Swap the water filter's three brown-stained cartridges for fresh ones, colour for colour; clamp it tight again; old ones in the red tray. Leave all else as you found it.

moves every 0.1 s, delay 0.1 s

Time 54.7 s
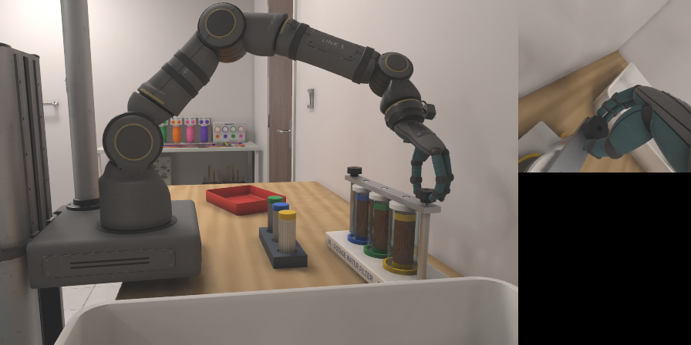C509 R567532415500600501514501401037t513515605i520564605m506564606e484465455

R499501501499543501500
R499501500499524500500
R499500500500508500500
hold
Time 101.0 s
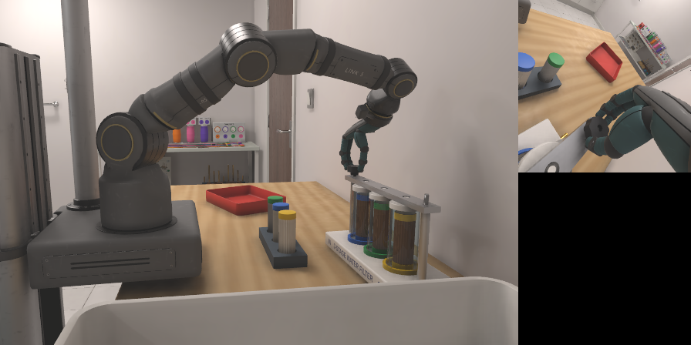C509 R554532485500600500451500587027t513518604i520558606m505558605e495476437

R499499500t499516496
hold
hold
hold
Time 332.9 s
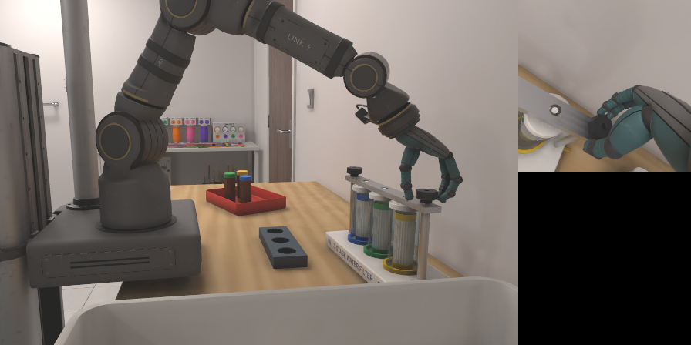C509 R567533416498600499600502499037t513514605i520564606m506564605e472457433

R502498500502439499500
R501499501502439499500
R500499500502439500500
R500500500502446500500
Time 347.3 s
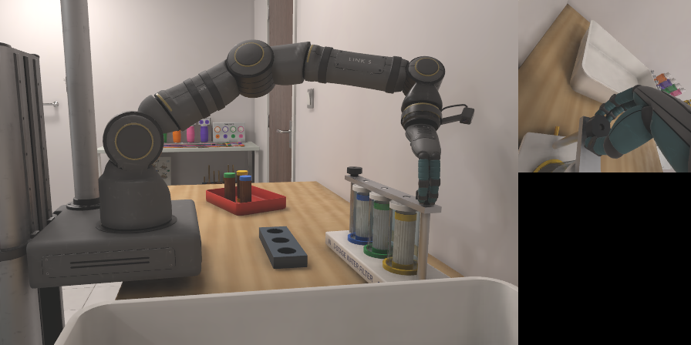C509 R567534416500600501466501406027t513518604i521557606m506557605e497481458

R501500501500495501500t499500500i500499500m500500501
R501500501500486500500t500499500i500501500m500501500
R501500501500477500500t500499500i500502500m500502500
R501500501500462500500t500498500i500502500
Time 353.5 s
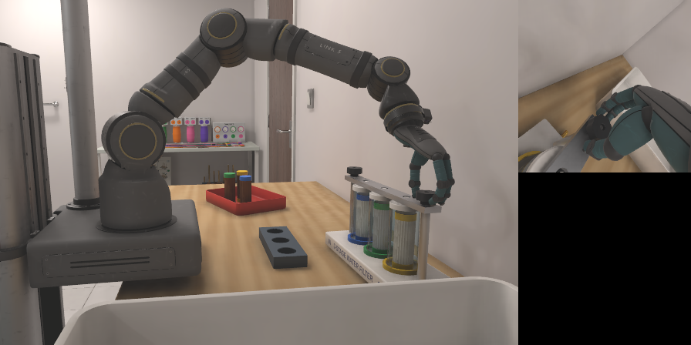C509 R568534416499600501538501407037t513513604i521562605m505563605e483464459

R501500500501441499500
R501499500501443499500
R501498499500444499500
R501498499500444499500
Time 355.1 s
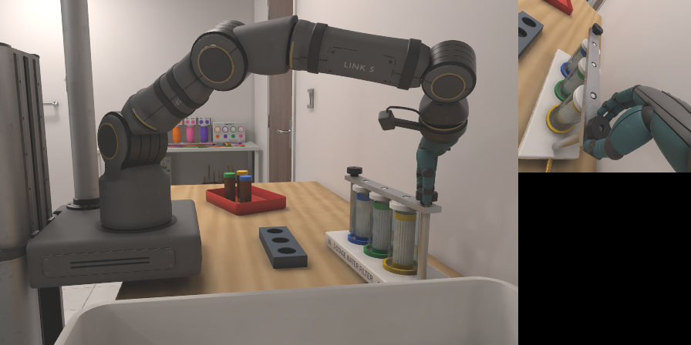C509 R568534417500600500534500594037t513514604i520564605m505564605e488479414

R500500500500501500500t500505500i500495500m500495500
R500500500500502500500
R500499500500504500500t500499500i500495500m500495500
R500499500500506500500t500499500i500495500m500495500
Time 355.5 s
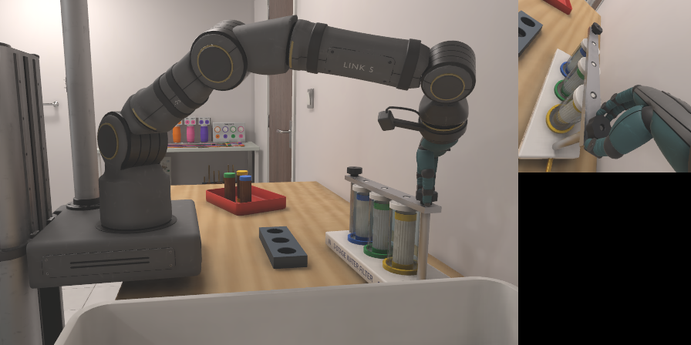C509 R568534416500600500535500594031t512516605i520560605m505560605e487479414

R500500500500512500500t500504500i500499500m500499500
R500500500500521500500t501511498i499497499m500497498
R500500500500535500500t502516497i499495499m500495498
R501500501500548500500t502516496i499494498m500494497
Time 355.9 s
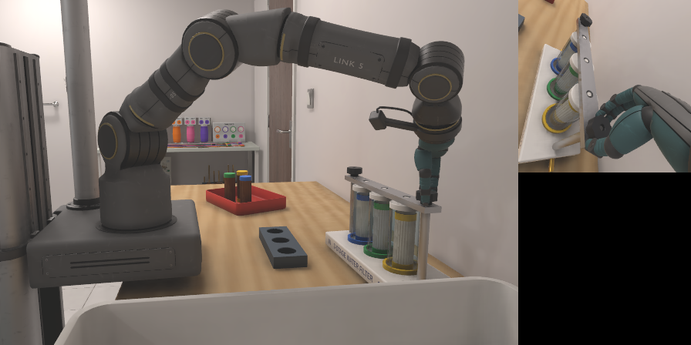C509 R568534416500600500551500586028t512517604i520558605m505558605e484475414

R501500501500557500500t502516497i499493498m500493498
R501500501500560500500
R500500501499561501500
R500500501499560501500t504516497
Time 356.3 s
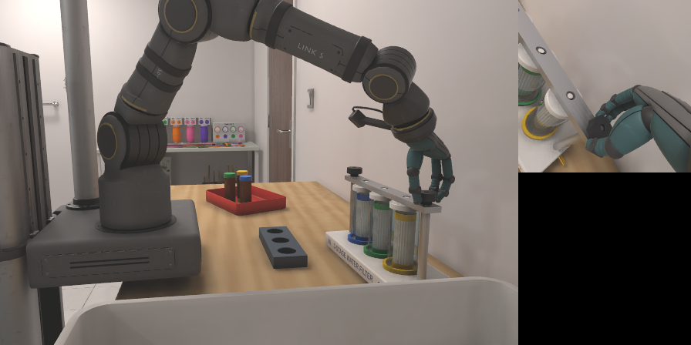C509 R568534416500600500593500536027t511517604i520557605m506558605e475462422

R500500501500559500500
R500501501500557499500
R501501501500557500500
R501500501499558500500
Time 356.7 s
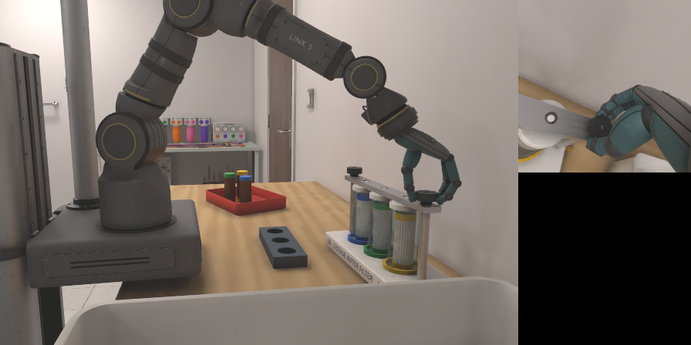C509 R568534416499600501594501466027t511519604i520558605m506558605e473456439

R501500501498560500500
R501499500498561500500
R501499500498561501500
R502499500498561501500
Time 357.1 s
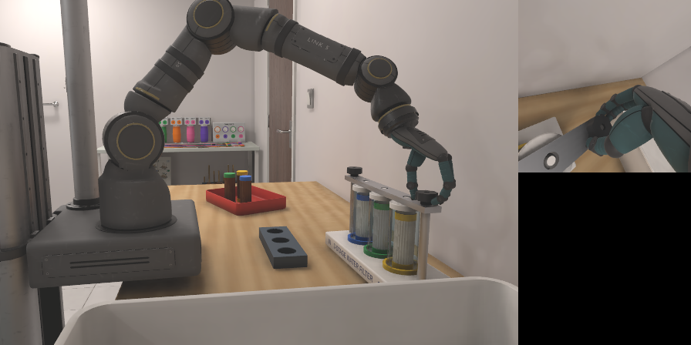C509 R568534416500600502549501413027t512518604i520558605m506558605e479461455

R502500501498561501500
R501500501499560501500
R501500501499544501500
R501500501499524501500
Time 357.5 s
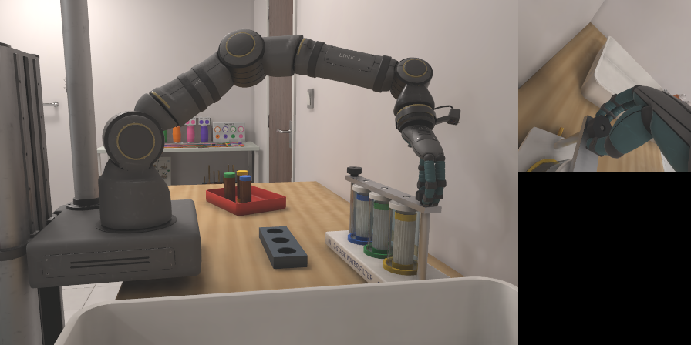C509 R568534416501600501479501402027t511518605i520557605m506558605e493475460

hold
Rt506515496m499491497
R501500501
Rt505513498m499493498
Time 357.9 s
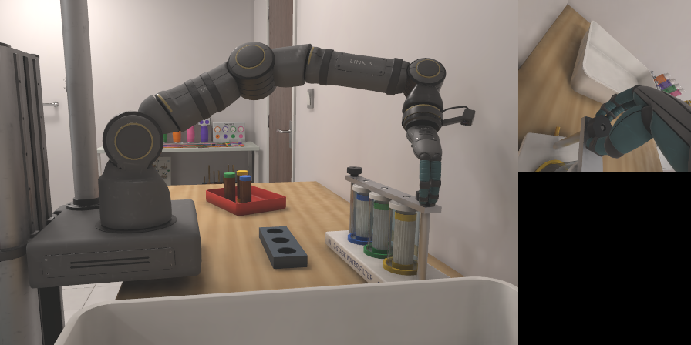C509 R568534416500600500466500406027t512518604i520558605m505558605e498482458

R501500501500498500500t501505499i500497499m500497499
R501499501500496500500t499500500i500501500m501500500
R501499501500489500500t499499500m501501500
R502499501500480501500t499498500i500501500m501502500
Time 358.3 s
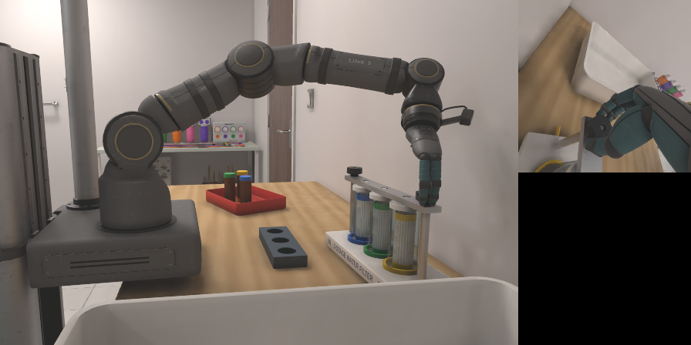C509 R568534416501600500468500405030t512517605i520559605m505559605e497481458

R502499501500465501500t499498500i500502500m500502500
R501499500500452500500t500496500i500504500m500503500
R500499500500444500500t500497500i500503500m500503500
R500499501500441500500
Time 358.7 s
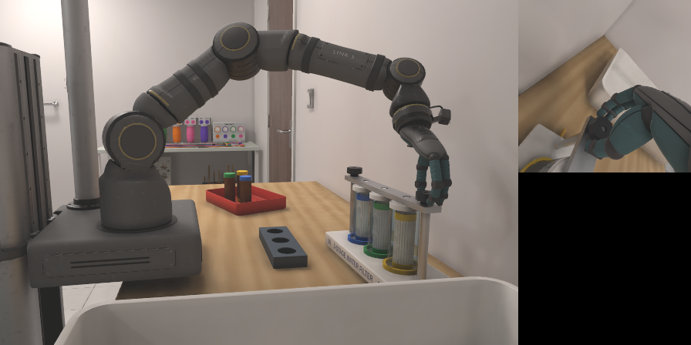C509 R568534416500600500511500401036t511514605i520562605m505562606e490472461

R501500501500440500500t501500500i500501500
R501500501501439499500t501501500
R500500500501440499500t501501500
R500499500500441499500
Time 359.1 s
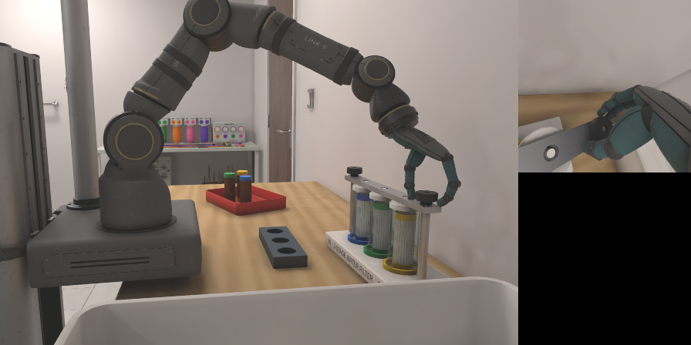C509 R568534417499600501575501434038t512514605i520563605m505564606e478460453

R500498499500443499500
R501497499500443499500
R502497499501442499500
R502497500502440499500
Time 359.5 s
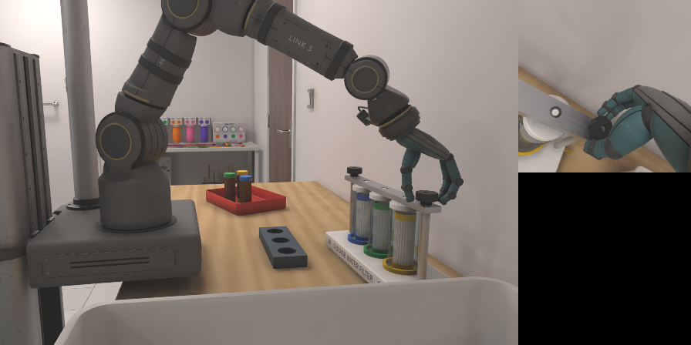C509 R568534417498600499600502497037t512514605i520563605m505564606e473456436

R501497500503439499500
R501498500503439499500
R500498499502439500500t500501500
R500499499502440500500
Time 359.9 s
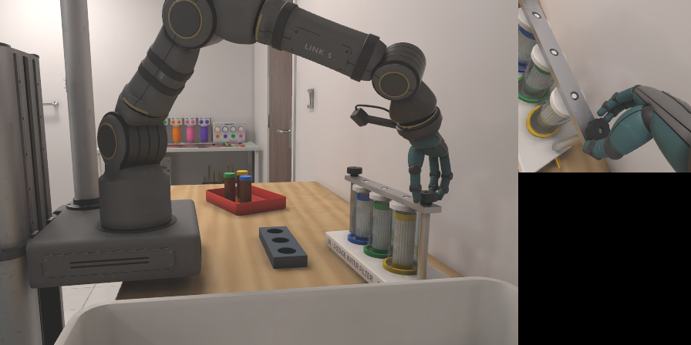C509 R568534417500600499576501565038t513513605i520563605m505564606e476464420

R500500498501453500500
R499501498501472501500t499503499
R499501499501489501500
hold
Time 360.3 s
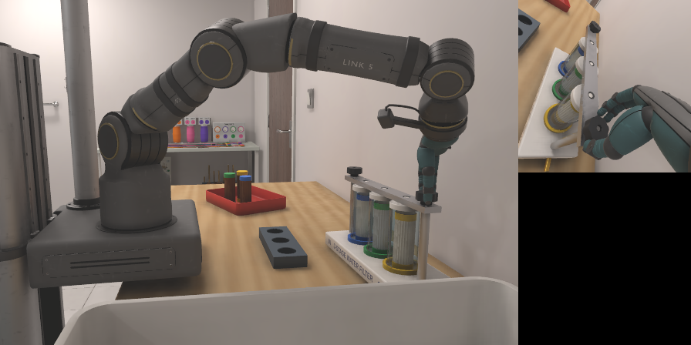C509 R568533416500600499535500594037t513514604i520563605m505564606e487478414

hold
Rt500501500m500499499
R500500501500501500500t500499500i500495500m500494499
R500499501500502500500m500495500
R500499500500504500500m500496500
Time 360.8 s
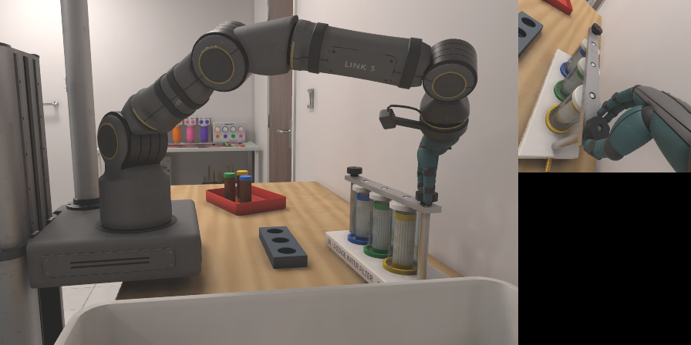C509 R568534416500600500534500594035t513515604i520562605m505562605e488479414

R500500500500506500500i500496500m500496500
R500500500500512500500i500500501m500500501
R500500500500521500500t501508499i500497499m500498499
R500499499500535500500t501517497i499494498m500494497
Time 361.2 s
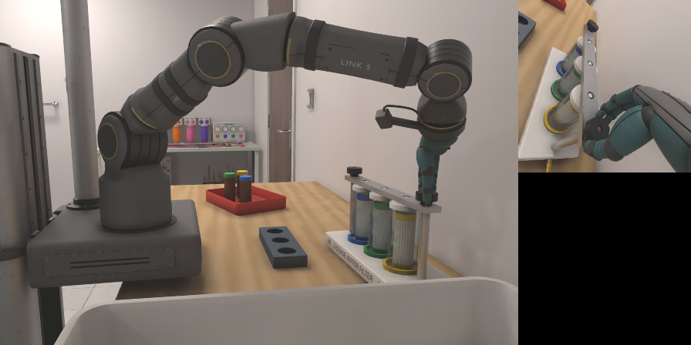C509 R568534417500600500541500591032t512513604i520558606m505557605e486477414

R500499500500548500500t502524495i499490497m499490496
R500499500500556500500
R500499501500559500500t504523494i499489497m499490497
R500500501500559500500
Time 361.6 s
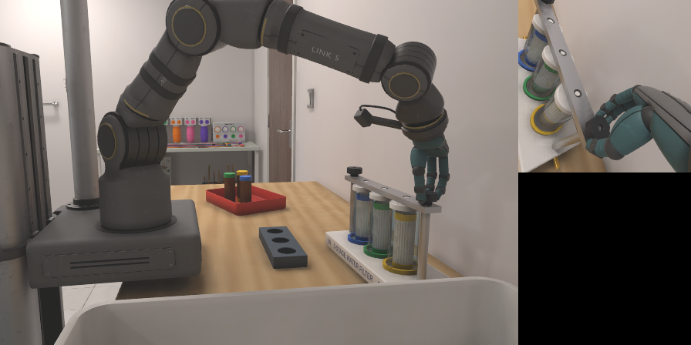C509 R568534416500600500580500560027t511517604i520557605m505556604e477465419

R500500501500559500500i498489497
R500500501500558500500
R500500501500557500500
R500500501500558500500
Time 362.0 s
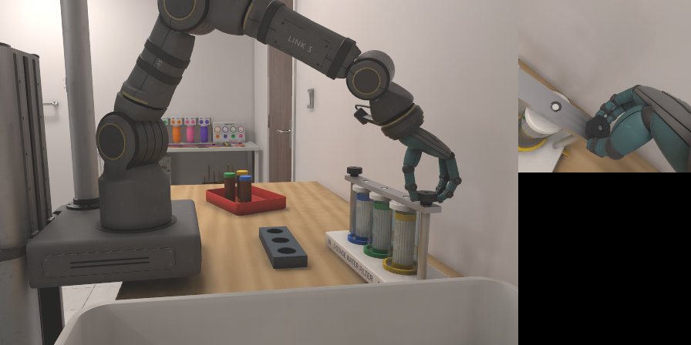C509 R568534416499600501600501493026t510518604i520557605m504557605e472457434

R500500501499557500500
R500499501498550500500
R500499501498539500500
R501499501498531500500
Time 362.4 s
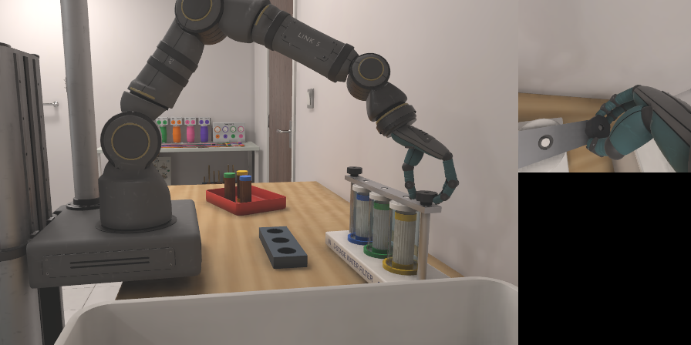C509 R568534416500600502574501433026t511518604i520557605m504557605e476458451

R501499501499528501500
R501499501499527501500t505521494i498488496m501489496
R501499502499527501500
R501499502499527501500
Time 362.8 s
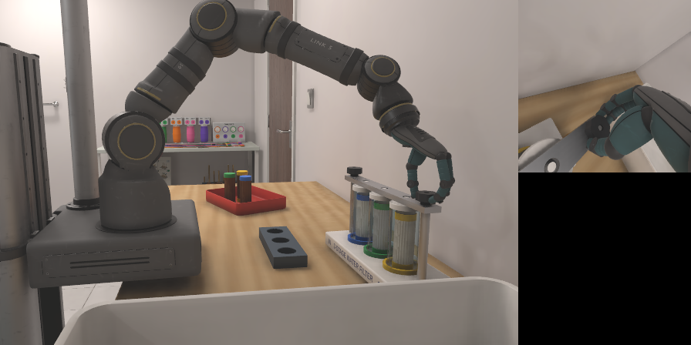C509 R568534416500600501545501411027t511518604i520557605m505557605e481462457

R501499502499527501500
R501499502500526500500
R501499502500526500500
R501499502500526500500
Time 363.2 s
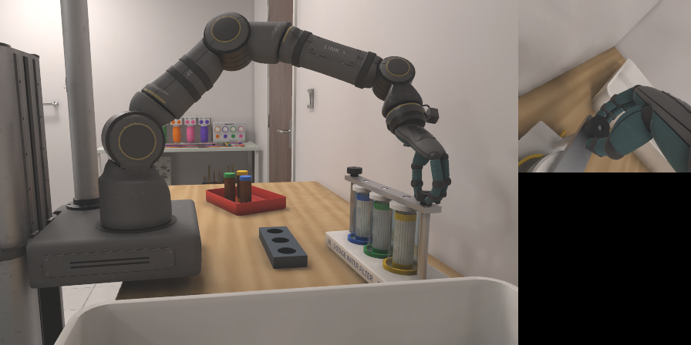C509 R567534416500600500514500401027t511518604i519557605m506557605e487468460

R501499502499527501500
R501499501500527501500
R501499501500526501500
R501499501500519501500t507522494i499488497
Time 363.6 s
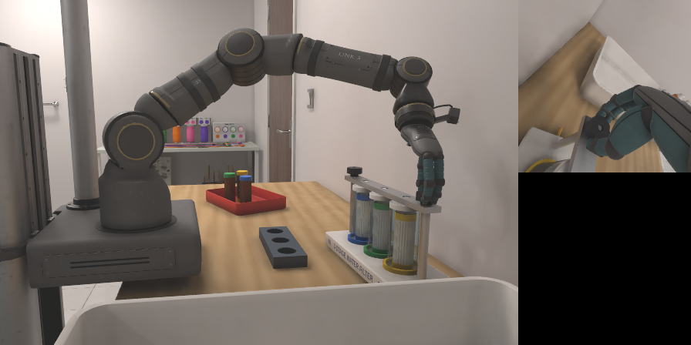C509 R567534416500600500482500402027t511518604i519557605m506557605e494476460

hold
hold
hold
R500499502500500500500
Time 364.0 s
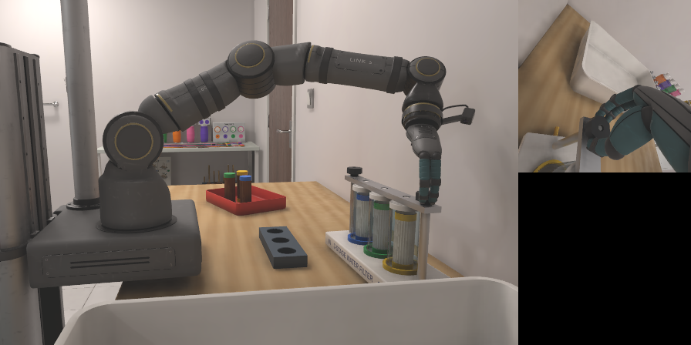C509 R567534416500600500466500406027t510518604i521557605m506557605e497481458

hold
hold
R501499501t508522494
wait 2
R501499501500498500500t507518495i498491497m499490496
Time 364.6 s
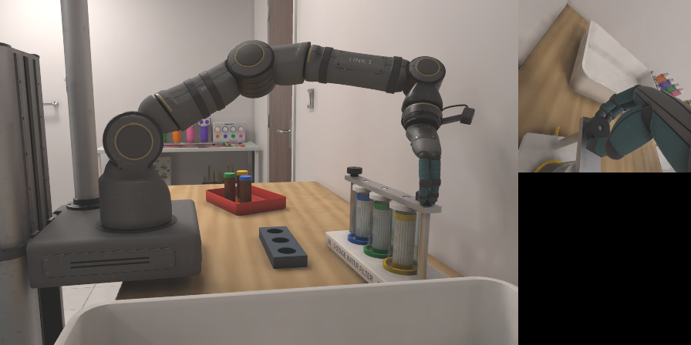C509 R567534416500600500466500406027t511518604i521557605m506557605e497481458

R501499501500495500500t503507499i499496499m499496499
R501499502500487500500t500499500i500501500m500501500
R501499501500478501500t500499500i500501500
R501499501500466501500t500499500i500502500m501502500
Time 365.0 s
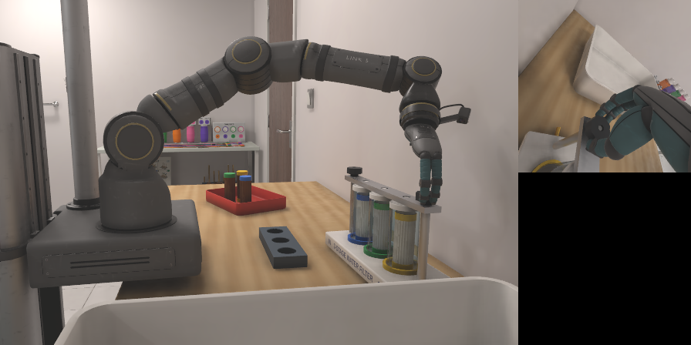C509 R568534416501600500475501403030t510516604i521558605m506559606e496479459

R501500501500457500500t500498500i500502500m501502500
R501500501500452500500t500496500i500505500m500505500
R501500501500450500500t501497500
R501499501500450500500t502500500
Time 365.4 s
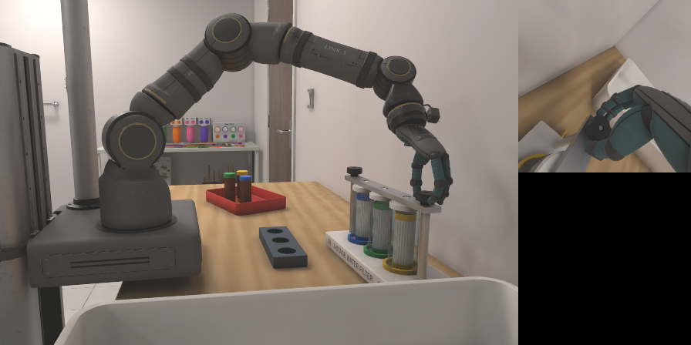C509 R568534416500600501525501403037t511514604i521562605m506563606e487468460

R501499501500453499500
R501499500500467499500
Ri499500500
hold
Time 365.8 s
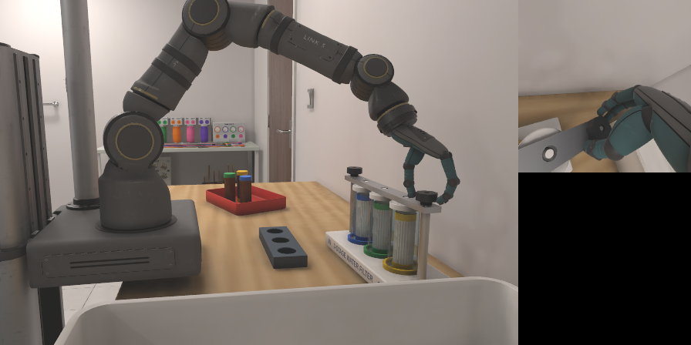C509 R568533416500600500568500427038t512514604i521564605m506565606e478459454

hold
R500499500500500500500
Rt500502501i500497500m499496500
R500500500500501500500t500508501i500495500m499494500
R500500499500502500500t500505500i500495500m500494500
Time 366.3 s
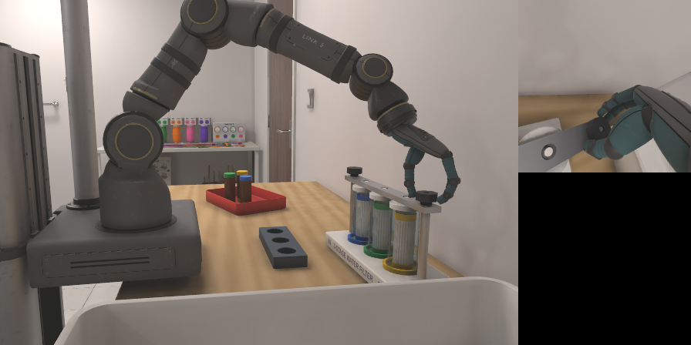C509 R568533416500600500570500428035t512515605i520563605m505562606e477459453

R500500499500504500500t500502500i500495500m500494500
R500500499500506500500t500500499i500495500m500499499
R500500500500512500500t501511498i500497499m500496498
R500500500500519500500t502520495i499494498m500492497
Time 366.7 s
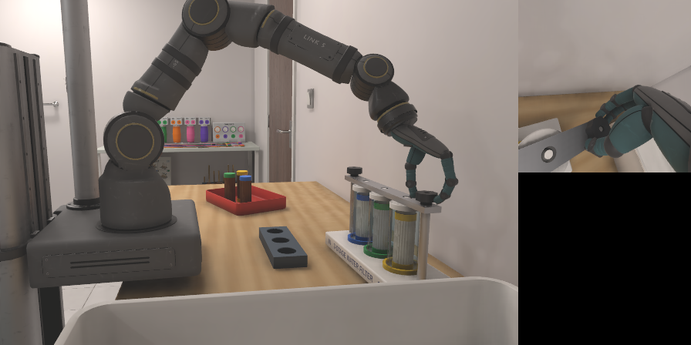C509 R568533416500600500566500425030t512517605i520558606m505560606e478459454

R500500500500523500500
R500500499500525500500t503520495i499493498m499490497
R500500499500525500500t505521494i499492498m499488496
R499500499500524500500t506523493i498491497m499487495
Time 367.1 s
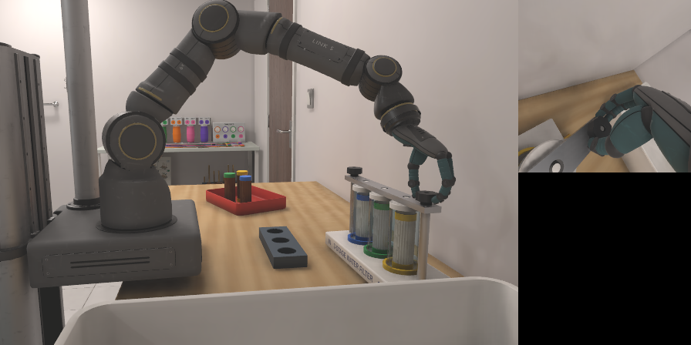C509 R568533416500600500543500410027t510519604i520557605m506560606e481462458

R499500499500519501500t507523493
R499500499500514501500
R499499499500510500500t508523493
R499499500500500500500
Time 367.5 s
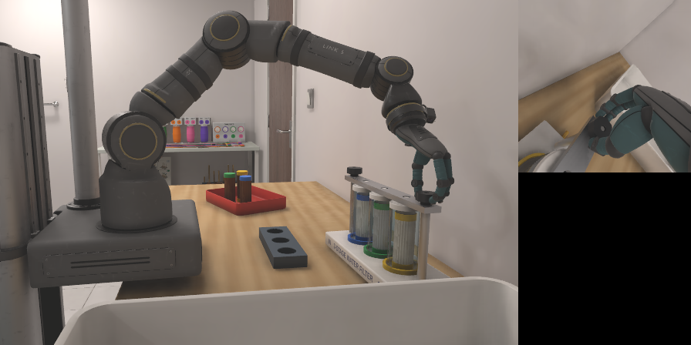C509 R568534416500600500523500403026t509520604i520557605m506560605e486467460

hold
Rt510523493
hold
hold
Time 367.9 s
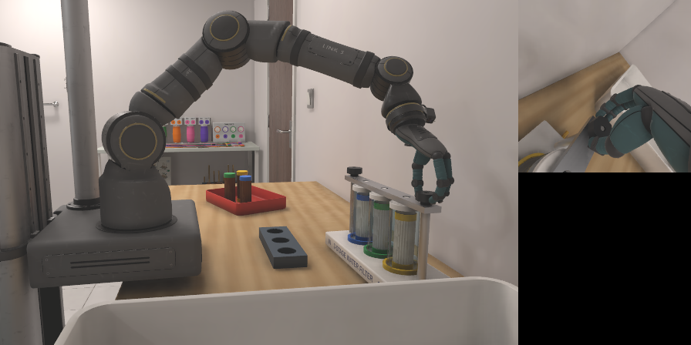C509 R568534416500600500525500403026t510520604i520557605m506560605e486467460

R500499499500497500500t508521494i499492498m499488496
R500499500500495500500t504510498i499496499m499494498
R500499500500495500500t500499500i500501500m500501500
hold
R500494499t500499500i500501500m500501500
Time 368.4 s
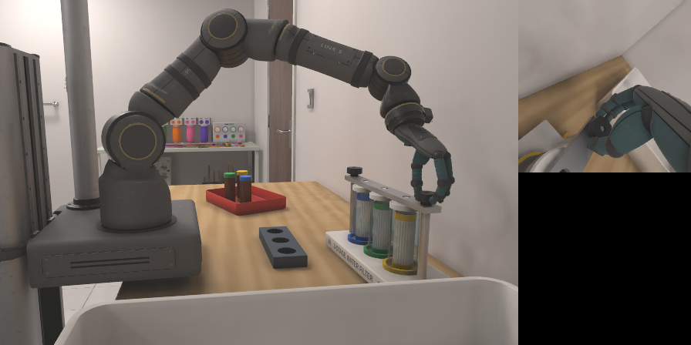C509 R568533416500600500530500404029t510518604i520559605m506562606e485466460

R499487499t500498500i500502500m500502500
R498474499500499500500t500496500i500504500m500504500
R495464500500497500500t502490500i500510501m500509500
R489461502500492500500t502486500i500515501m500513500
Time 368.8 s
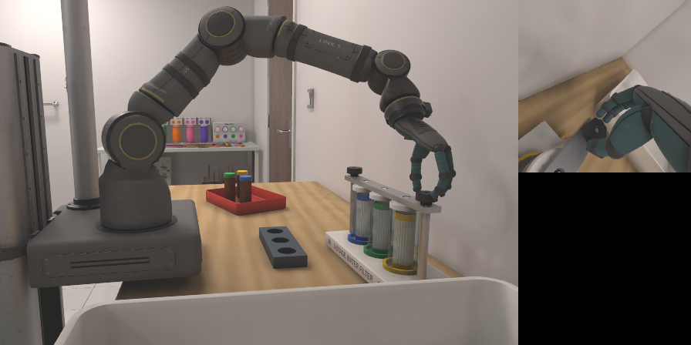C509 R568530416500600500530500405034t510516604i520561605m506564606e483465459

R481463504500487500500t502489500i500511500m500509500
R477470505500484500500
R476477505500484500500t501498500
R482484504500487500500
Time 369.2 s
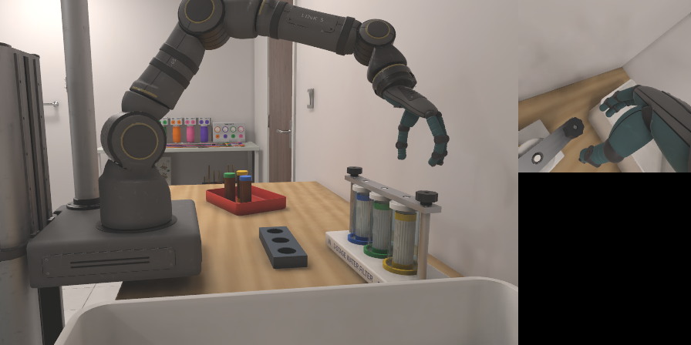C509 R563517417500600500542500409059t512503605i521575605m506575606e473457457

R487490503501491500500
hold
hold
hold
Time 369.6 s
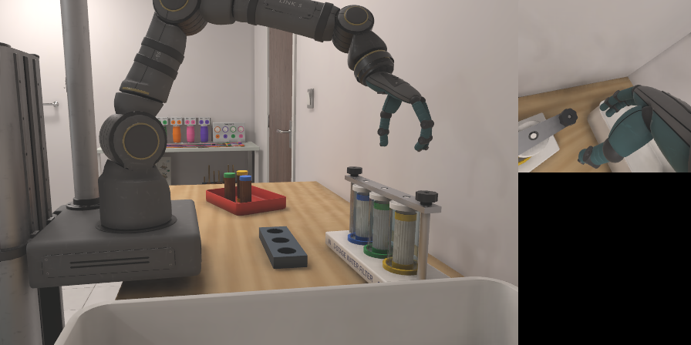C509 R557512419501600500553500415060t513503605i521575605m506575606e465452453

hold
hold
hold
hold
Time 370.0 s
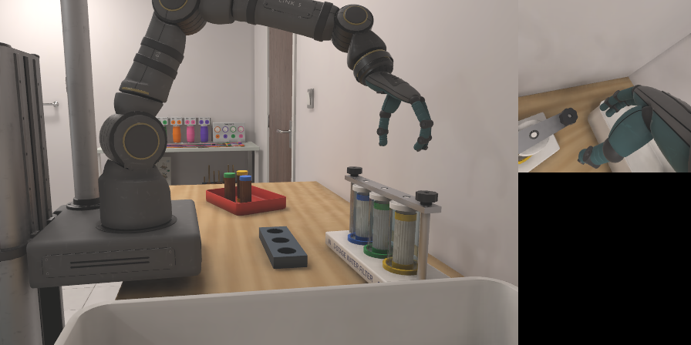C509 R557512419500600501553500415060t513503605i521575605m506575606e465452453

hold
hold
hold
hold
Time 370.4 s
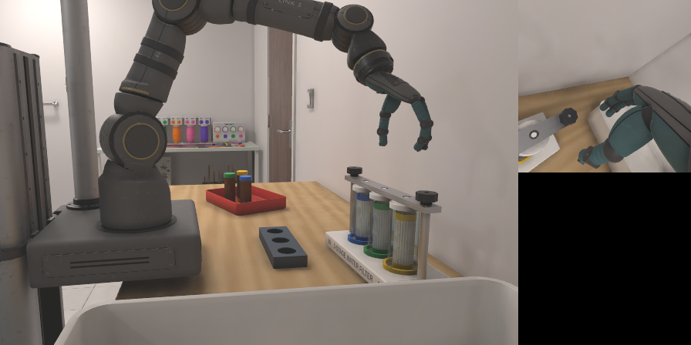C509 R557512419500600501553500415060t513503605i521575605m506575606e465452453

done
